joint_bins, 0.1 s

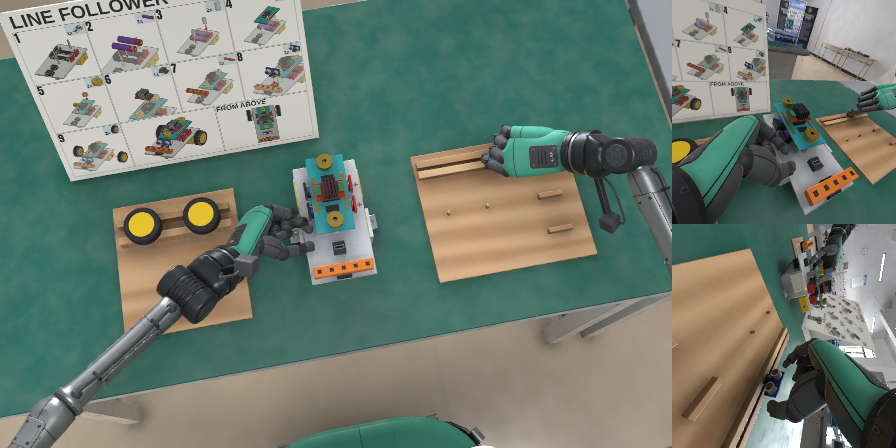R joints 33 48 -25 80 89 -60 -102, 580 -298 55, 56 -1 -83, 1 100 -1, 37, tips 15 11 125, 15 82 125, 6 44 74, -10 40 66, -21 39 59. L joints 61 55 -83 105 68 -17 60, 493 47 77, -9 -75 -66, -99 12 0, 3, tips 16 -34 125, 15 -60 126, 6 -44 74, -10 -40 66, -21 -39 59. Torso joints 292. Base. Camera 171 58 1136, 30 -5 -95, -18 -98 0

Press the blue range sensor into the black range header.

127 127 128 127 128 129 126 98 128 128 128 128 128 128 128 128 128 128 128 128 128 128 128 128 128 128 128 128 128 128 14 128 128 128 128 128 128 128 128 128 128 128 128 128 128 128 128 128 128 128
